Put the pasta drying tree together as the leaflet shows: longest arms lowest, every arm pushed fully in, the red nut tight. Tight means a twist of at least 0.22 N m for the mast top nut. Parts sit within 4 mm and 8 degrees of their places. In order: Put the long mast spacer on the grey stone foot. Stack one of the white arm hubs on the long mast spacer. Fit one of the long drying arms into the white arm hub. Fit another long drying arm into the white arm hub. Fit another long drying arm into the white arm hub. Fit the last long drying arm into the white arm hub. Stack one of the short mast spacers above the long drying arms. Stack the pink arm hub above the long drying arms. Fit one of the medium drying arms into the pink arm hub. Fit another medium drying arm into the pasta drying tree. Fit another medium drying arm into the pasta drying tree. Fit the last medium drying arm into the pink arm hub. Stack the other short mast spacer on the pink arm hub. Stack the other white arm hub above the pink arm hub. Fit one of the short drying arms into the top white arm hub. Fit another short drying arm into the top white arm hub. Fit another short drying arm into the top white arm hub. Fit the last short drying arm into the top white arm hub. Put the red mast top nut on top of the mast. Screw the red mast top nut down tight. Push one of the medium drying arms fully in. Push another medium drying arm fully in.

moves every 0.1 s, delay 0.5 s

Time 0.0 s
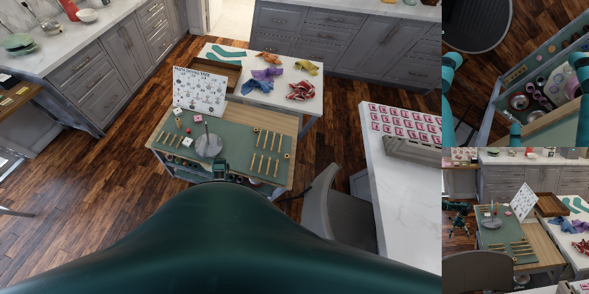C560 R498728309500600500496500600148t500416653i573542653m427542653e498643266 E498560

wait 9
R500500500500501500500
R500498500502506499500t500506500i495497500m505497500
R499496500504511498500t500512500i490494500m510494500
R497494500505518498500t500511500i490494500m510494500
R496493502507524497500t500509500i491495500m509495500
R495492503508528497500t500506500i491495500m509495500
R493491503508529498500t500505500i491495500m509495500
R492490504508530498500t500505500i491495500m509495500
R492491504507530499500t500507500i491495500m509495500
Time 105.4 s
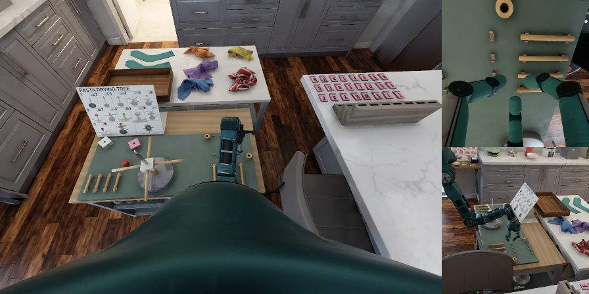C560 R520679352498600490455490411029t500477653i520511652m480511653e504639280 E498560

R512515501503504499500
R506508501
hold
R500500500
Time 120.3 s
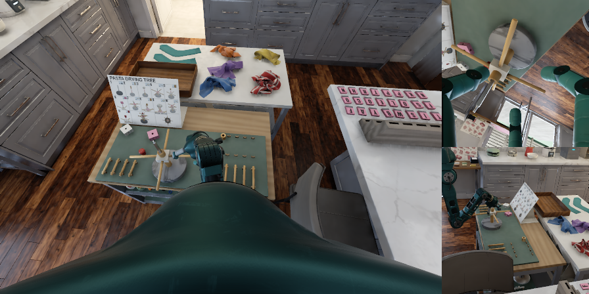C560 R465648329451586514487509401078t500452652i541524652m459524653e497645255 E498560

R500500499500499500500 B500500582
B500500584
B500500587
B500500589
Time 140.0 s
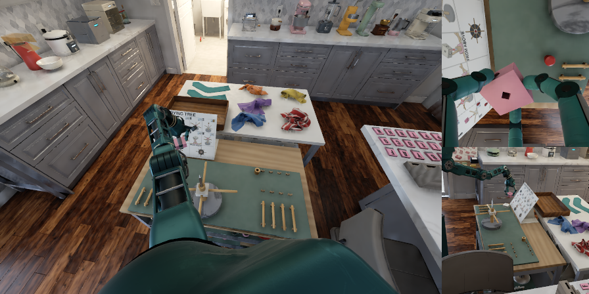C550 R446656388500600500438500422051t500459652i518510652m466520652e461597314 E465550

Ri494496497m510491497
Ri494496497m510491497
Ri494496497m510491497
Ri495496498m510491497
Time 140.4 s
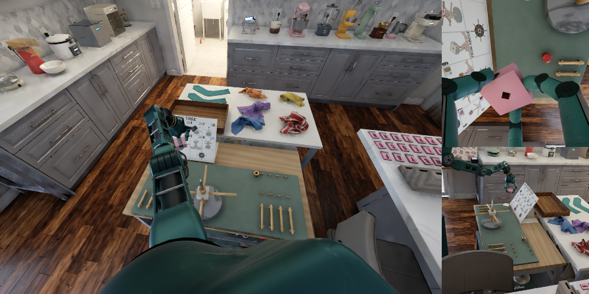C550 R446658388500600500438500422051t500459652i518510652m466520652e461597314 E465550

Ri495496498m510491497
R501498498i495496498m510491497
R504496493498500499500i495496498m510491497
R508494486497499498500i495496498m510490497
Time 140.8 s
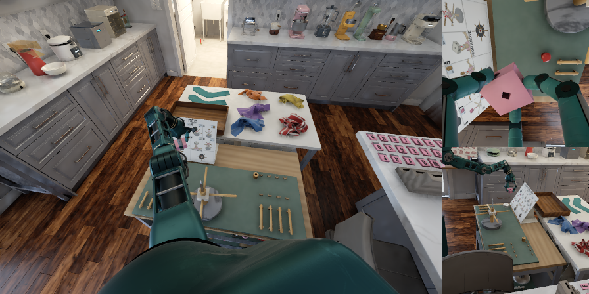C550 R446658388500600500438500422051t500459652i518510652m466520652e461598314 E465550

R513491479496498497500i495496498m510490497
R517489473496497497500i495496498m510490497
R520486468497496498500i495496497m510490497
R521485465498495500500i495496497m510490497
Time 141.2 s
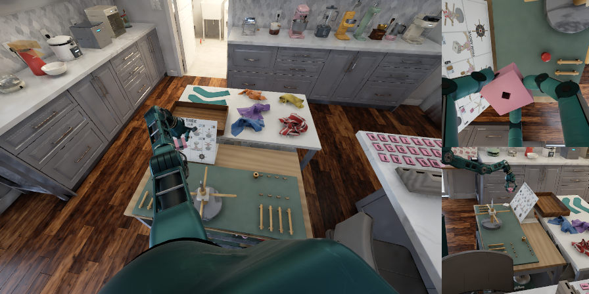C550 R447658388500600500438500422051t500459652i518511652m466520652e462599313 E465550

R522485462499494501500t500510498i495496498m510490497
R523485460500494501500i495496498m510490497
R525485459501493501500i495496498m510490497
R525486458502492501500i495496498m510490497
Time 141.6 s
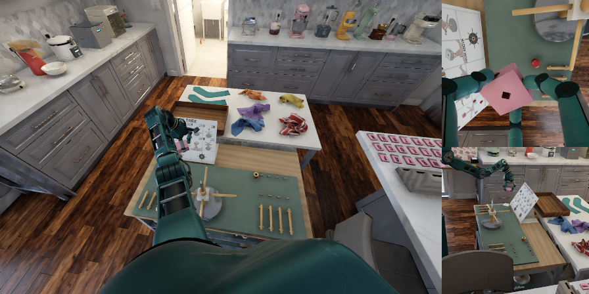C550 R452654378504600495440498420051t500459652i518511652m466520652e465612306 E465550

R525488456503492501500i495496498m510490497
R526491456503491501500i495496498m510490497
R526497457503491501500i495496498m510490497
R523504461502491501500i495496498m510490497
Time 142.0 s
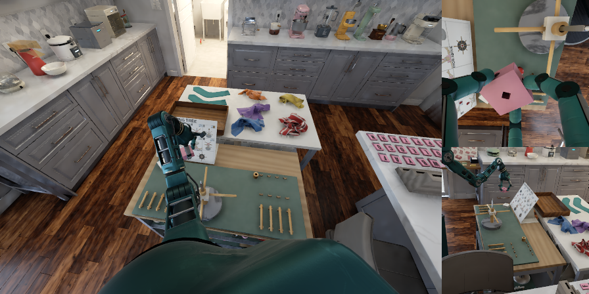C550 R462647363503600496447498415051t500459652i518511652m466520652e471626296 E465550

R518513470499493500500i495496498m510490497
R512518480497495500500i495496498m510490497
R507519489497497500500i495496498m510490497
R503516495498498500500i495496498m510490497
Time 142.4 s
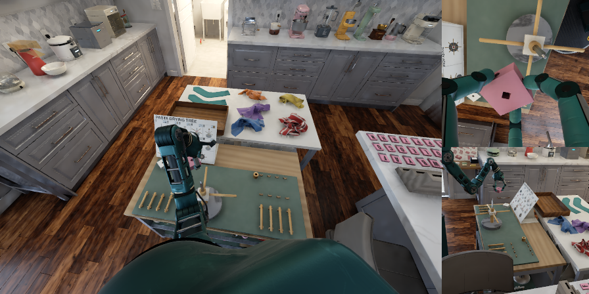C550 R472643345501600502458502409051t500459652i518511652m466520652e479636284 E465550

R501509499i495496498m510490497
Ri495496498m510490497
R500500500i495496498m510490497
Ri495496498m510490497
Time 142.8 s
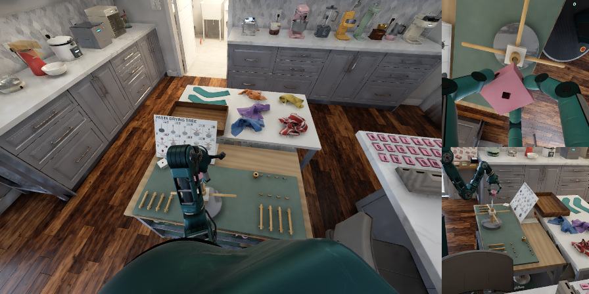C550 R479648334500600501466501406051t500459652i518511652m466520652e484642275 E465550

Ri495496498m510490497
R500502500i495496497m510490497
R500504501i495496497m510490497
R499506501i495496498m510490497
R499505501500499500500i496496498m510490497
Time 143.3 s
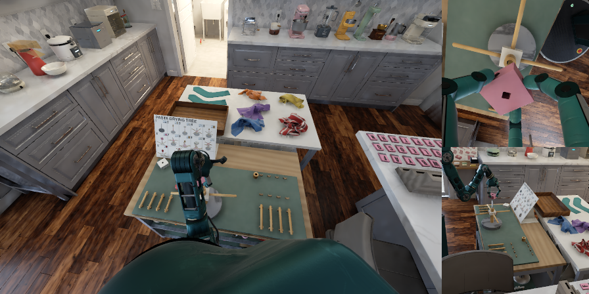C550 R479652333500600500467500405051t500459652i518511652m466520652e484642273 E465550

R500505500i496496498m510490497
R500505500i495496498m510490497
R500505500i495496498m510490497
R500505500i495496498m510490497
R500505500i496496498m510490497
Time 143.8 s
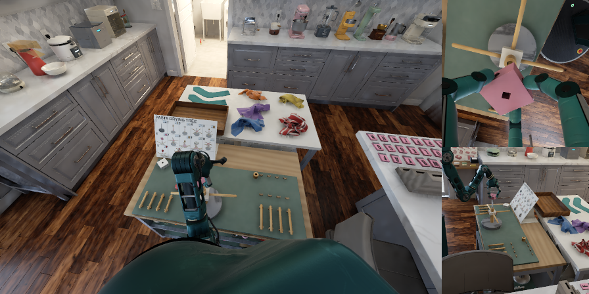C550 R479654333500600500467500405051t500459652i518511652m466520652e484643271 E465550

R500505500i496496498m510490497
R500505500i496496498m510490497
R500505499i496496498m510490497
R500505500i496496498m510490497
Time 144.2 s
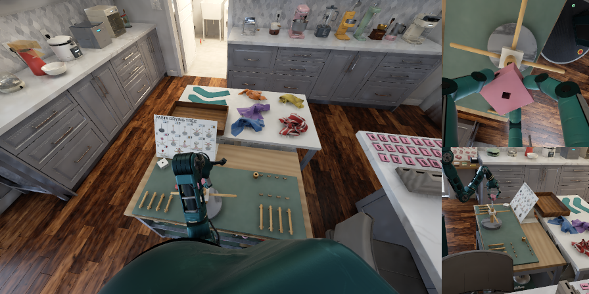C550 R479656333500600500468500405051t500459652i518511652m466520652e485643270 E465550

R500505500i496496498m510490497
R500505500i496496498m510490497
R500505500i496496498m510490497
R500505500500498500500i496496498m510490497
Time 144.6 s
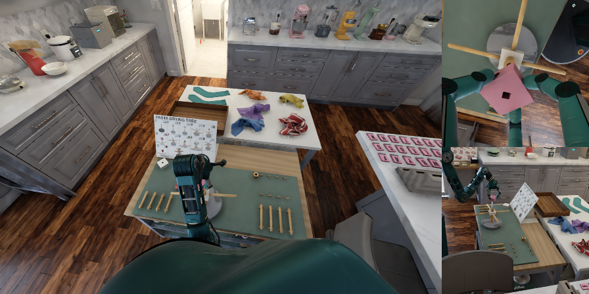C550 R479658333500600500468500405051t500459652i518511652m466520652e485644268 E465550

R500505500500497500500i496496498m510490497
Ri496496498m510490497
Ri496496498m510490497
Ri496496498m510490497
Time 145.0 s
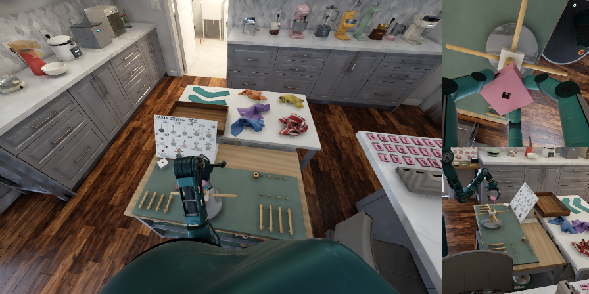C550 R479660333500600500468500405051t500459652i518511652m466520652e486644267 E465550

Ri496496498m510490497
R500502500i496496498m510490497
R501510500500498500500i496496498m510490497
R501520500500497500500i496496498m510490497
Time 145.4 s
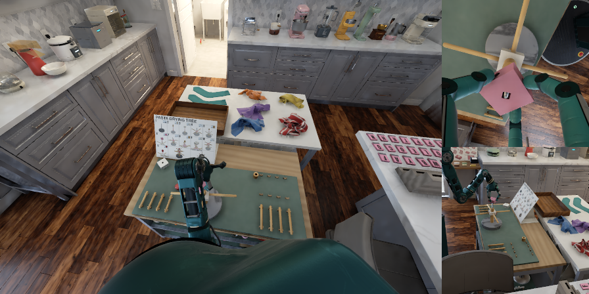C550 R479662333500600500471500404051t500459652i518511652m466520652e486645266 E465550

R500528500i496496498m510490497
R500530500i496496498m510489497
R500526499i496496498m510489497
R500520499i496496498m510489497
R500514500t500509498i496496498m510489497
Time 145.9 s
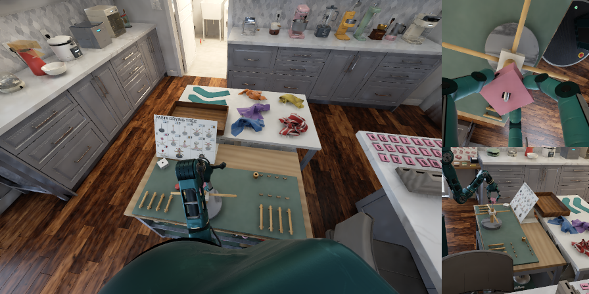C550 R479666333500600500473500404051t500459652i518511652m466520652e487645264 E465550

R500509500i496496498m510489497
Ri496496498m510489497
Ri496496498m509490497
Ri496496498m510489497
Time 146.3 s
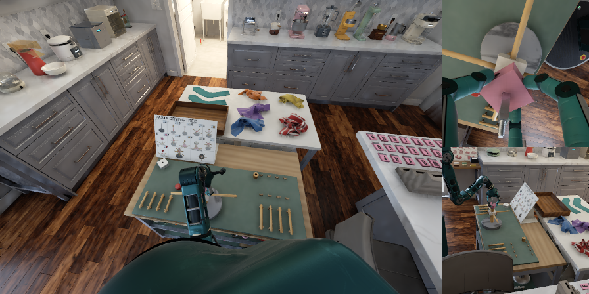C550 R479675333500600500473500404051t500459652i518511652m466520652e488647259 E465550

R500501500i496496498m510489497
Rt500506499i498497499m506493498
R500500500t500501500i499499500m502498500
R500499500t500499500i501500500m499500500
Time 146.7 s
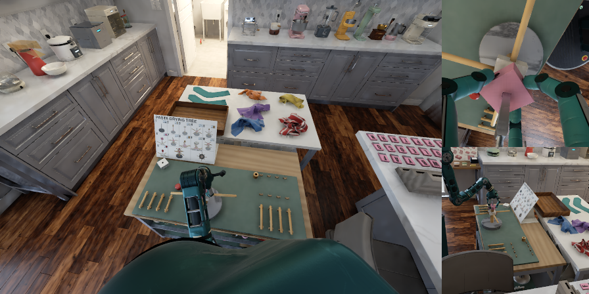C550 R479679334500600500473500404051t500459652i518511652m466520652e488647258 E465550

R500498500t500499500i501501500m499501500
R500495500t500498500i502501500m498501500
R500487500t500498500i503501500m498501500
R500476500t500493500i508505500m495503500
R500463500t500493500i514508500m494503500
R500457501500502501500t500496500i518510500m496502500
R500460502501508504500t500501500m499500500
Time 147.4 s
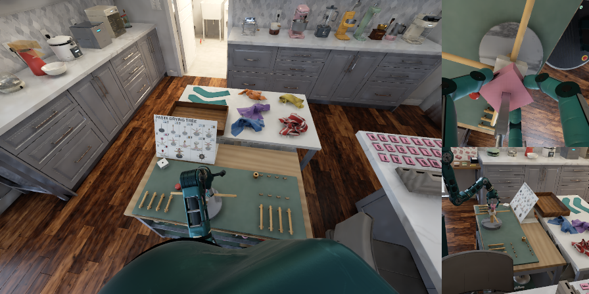C550 R479678333500600500473500404055t500457652i519511652m464521653e488647258 E465550

R501469503502516507500t500503500m501499500
R503480505503523510500t500503500
R506489506504527511500
R509495508505529511500
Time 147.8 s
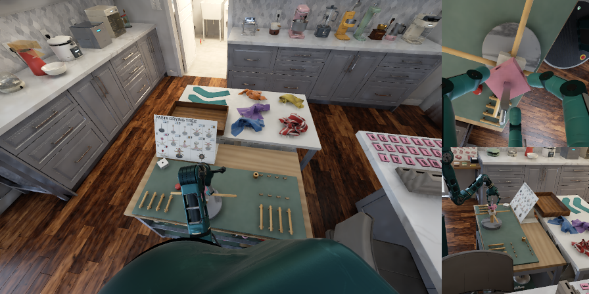C550 R479666333500600501473501404070t500451652i529517653m459524653e487645264 E465550

R512499509505530509500
R519504509504531507500
R527511506502530504500
R537522501500527499500
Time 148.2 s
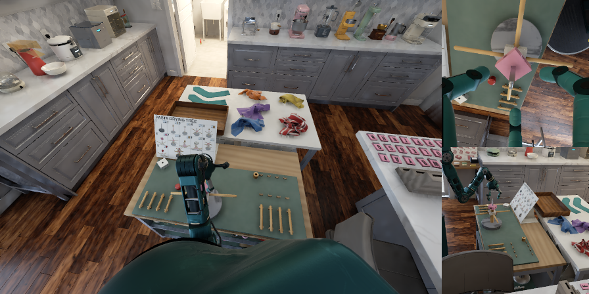C550 R480655335489599506450500413077t500453652i540523652m459523653e487644270 E465550

R545530496497523494500
R549535491495518492500
R550536489494515491500
R550537486494513492500
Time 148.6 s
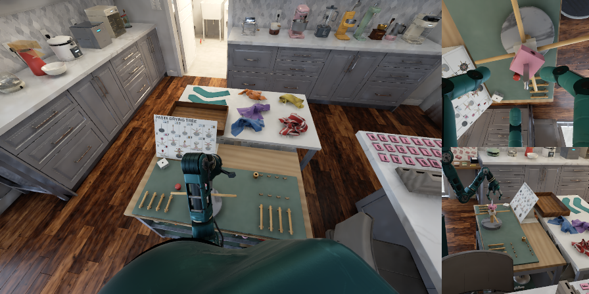C550 R486655339482597519418496442076t500454652i540523652m460523653e489644270 E465550

R550537485493512493500
R549537483493512494500
R548538483494511495500
R547540482495510496500
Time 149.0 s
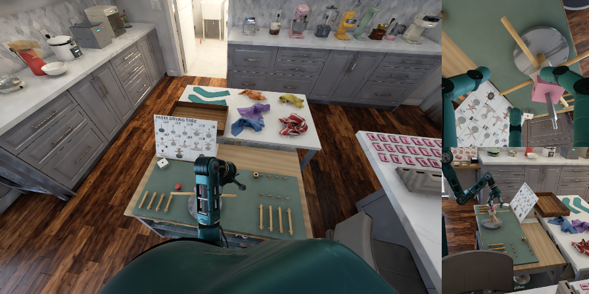C550 R505668337495598518405501470076t500454652i540523652m460523653e492645264 E465550

R545541481495510498500
R541541482496511501500
R536539484498512503500
R529535487499511504500
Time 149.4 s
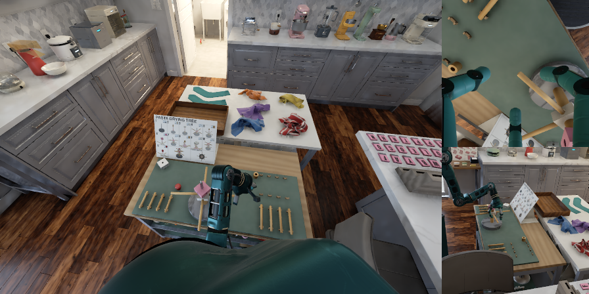C550 R526683330506599508401507487076t500454652i540523652m460523653e495646261 E465550

R521528491500509504500
R514522494501507504500
R508515496501505503500
R504508498
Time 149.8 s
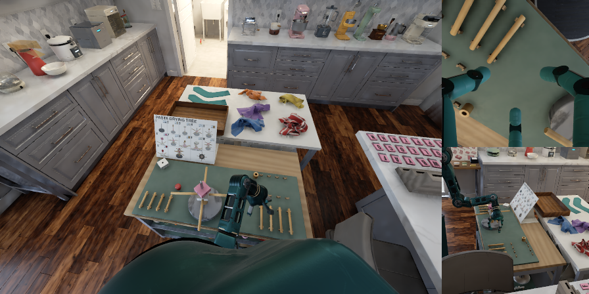C550 R544700323507600500400507502076t500454652i540523652m460523653e500646261 E465550

R501502500
hold
hold
R500503500t500504500i497498500m503498500
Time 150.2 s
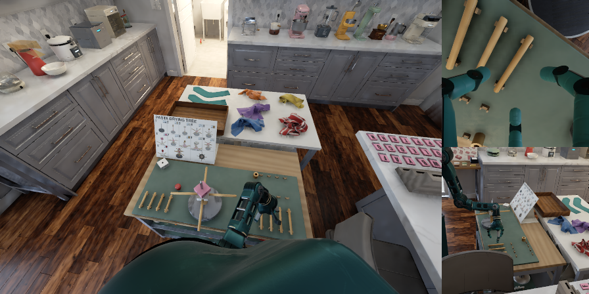C550 R552712319500600500401500515076t500454652i540523652m460523653e504645264 E465550

R500506500t500509500i492495500m508495500
R500508500t500512500i490494500m511494500
R500507500t500512500i490494500m511494500
R499507500t500502500i498499500m502499500
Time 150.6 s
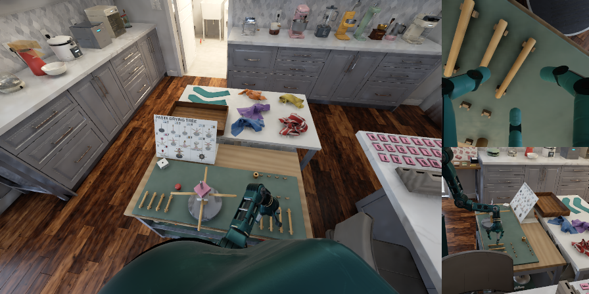C550 R552713319500600500401500516076t500454652i540523652m460523653e504645264 E465550

R499507500t500504499i494496498m506497498
R500508500t500502500i498499500m502499500
R500508499t500505500i496498500m504498500
R500508499t500500501i500500501m500500501
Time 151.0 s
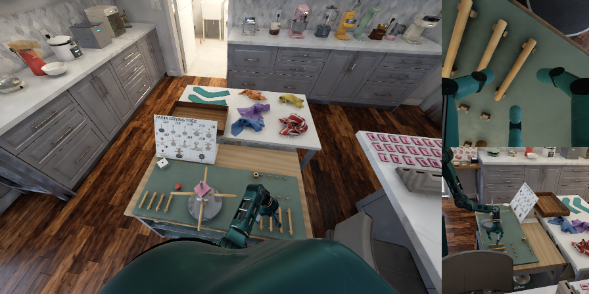C550 R552715319500600500401500516058t500463652i532519653m468519653e504644265 E465550

R500507500t500504499i495497499m505497499
R500507500t500501500i499499500m502499500
R500508500t500503499i497498499m504498499
R500508500t500500501i501500501m500500501
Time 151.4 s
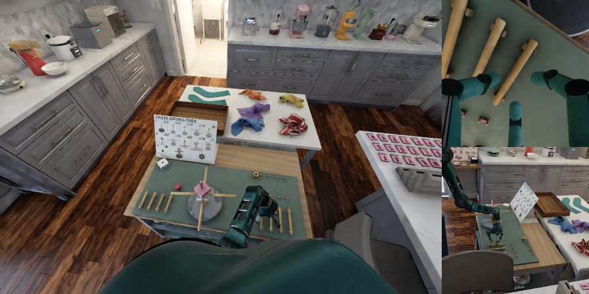C550 R552718319500600500401500516047t500468652i527516652m473516652e505644265 E465550

R500507500
hold
Rm499500500
hold
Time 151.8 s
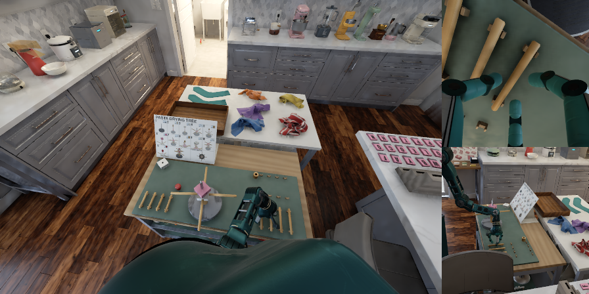C550 R552722318500600500401500516040t500471652i524514652m476514652e505644266 E465550

hold
Rt500507500i494497500m506497500
Rt500512500i490494500m511494500
Rt500512500i489493500m511494500
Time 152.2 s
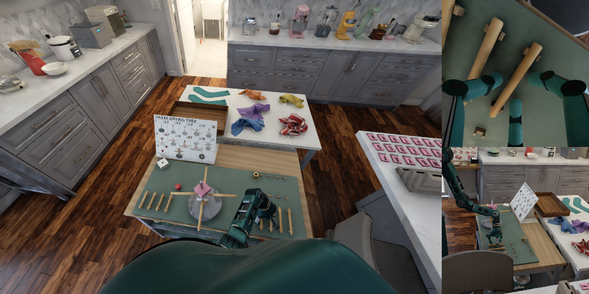C550 R552724318500600500401500516041t500471653i525515653m475514653e505644267 E465550

Rt500505498i493496497m506496497
Rt500502499i498499499m502499499
Rt500504499i497498499m503498499
Rt500509497i491495497m509495497
Rt500515494i484491492m516491492
